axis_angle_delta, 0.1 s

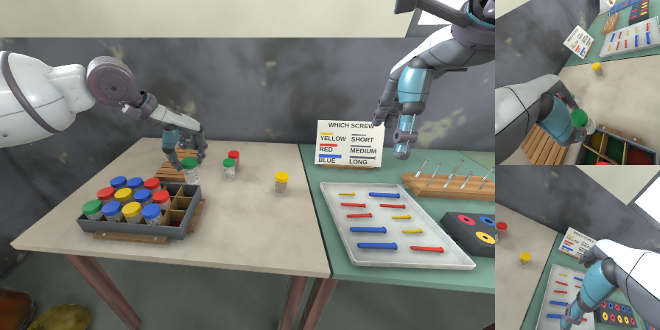R 670 -116 305, 0 0 -100, 100 0 0, 119, tips 21 -14 152, 30 130 154, 6 130 155. L 656 338 157, 0 0 -100, -85 53 0, 23, tips 21 -28 153, 23 -86 155, 8 -55 78. Camera 261 29 455, 79 27 -55, 32 -95 0

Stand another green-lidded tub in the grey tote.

right position: 0.0 0.0 0.0; rotation: -0.67 0.18 -0.72 0.1; thumb: 0.0 0.0 0.0; index: 0.0 0.0 0.0; middle: 0.0 0.0 0.0
left position: -1.4 4.9 -0.1; rotation: 0.51 0.83 0.23 0.3; gripper: 0.7; thumb: 0.2 -1.9 -0.4; index: 0.2 1.8 -0.4; middle: 0.0 0.0 0.0
